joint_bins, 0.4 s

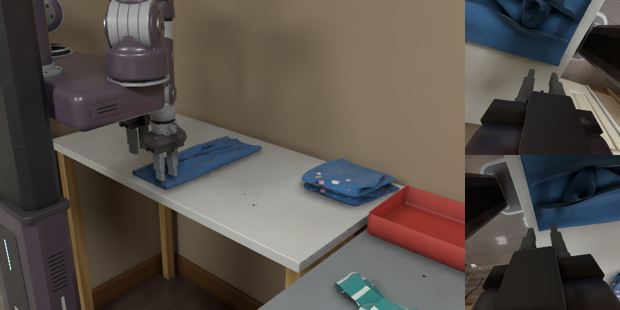R joints -38 23 82 83 2 -7 -54, 222 -64 47, 0 -1 -100, 100 -1 0, 32. L joints -28 8 91 79 -18 2 -36, 252 92 73, 0 1 -100, -99 -14 0, 32. Torso joints 847. Base. Camera -581 -1050 624, 68 63 -38, 68 -74 0

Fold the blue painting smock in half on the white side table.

128 128 128 128 128 128 128 88 106 136 137 114 128 126 128 87 128 128 128 128
